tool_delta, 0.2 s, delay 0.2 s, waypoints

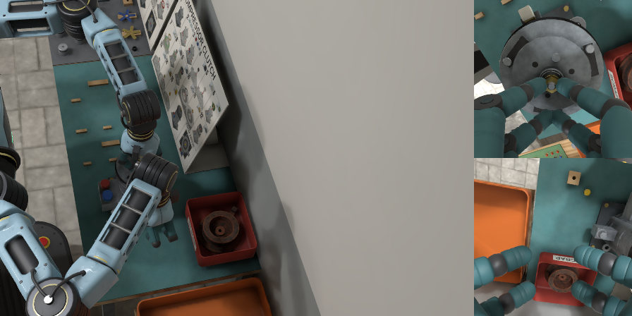R -10 1317 685, 0 100 0, -43 0 90, 32, tips 19 -24 109, 19 24 109, -19 24 110, -19 -24 109. L -54 1350 868, 0 100 0, 99 0 -15, 7, tips 19 10 130, 19 -13 131, -19 -6 130, -19 5 130. Base. Camera 1553, 11 82 55, 99 -13 0

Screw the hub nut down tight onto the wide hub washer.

R499501500501499500501t500500500i500500500m500500500r500499500 L504489502500500569493t500485493i500524488m500522487r500479487 B501499500
